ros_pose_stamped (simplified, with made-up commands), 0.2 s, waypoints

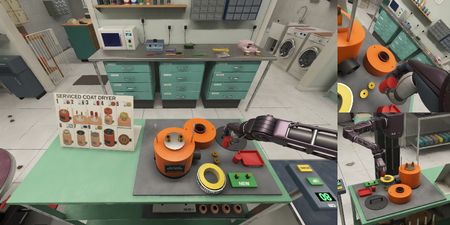R 471 -294 177, 0 0 -100, 100 7 0, 22, tips 13 22 104, 20 57 106, 4 55 105, -8 36 47, -18 35 43. Base. Camera 134 -10 652, 75 -6 -66, -8 -100 0
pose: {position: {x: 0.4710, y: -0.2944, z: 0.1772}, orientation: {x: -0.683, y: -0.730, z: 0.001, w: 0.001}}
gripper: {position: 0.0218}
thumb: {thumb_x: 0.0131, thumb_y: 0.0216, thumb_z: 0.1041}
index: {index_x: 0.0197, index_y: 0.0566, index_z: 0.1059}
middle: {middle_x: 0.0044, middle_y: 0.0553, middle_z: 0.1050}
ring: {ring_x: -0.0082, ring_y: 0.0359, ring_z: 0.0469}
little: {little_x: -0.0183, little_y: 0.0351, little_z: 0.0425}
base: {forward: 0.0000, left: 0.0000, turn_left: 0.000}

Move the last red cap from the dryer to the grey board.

pose: {position: {x: 0.4583, y: -0.3285, z: 0.0872}, orientation: {x: -0.677, y: -0.736, z: 0.000, w: 0.000}}
gripper: {position: 0.0067}
thumb: {thumb_x: 0.0165, thumb_y: 0.0464, thumb_z: 0.0948}
index: {index_x: 0.0174, index_y: 0.0401, index_z: 0.0998}
middle: {middle_x: 0.0042, middle_y: 0.0442, middle_z: 0.1009}
ring: {ring_x: -0.0082, ring_y: 0.0361, ring_z: 0.0466}
little: {little_x: -0.0176, little_y: 0.0344, little_z: 0.0431}
base: {forward: -0.0001, left: 0.0000, turn_left: 0.000}
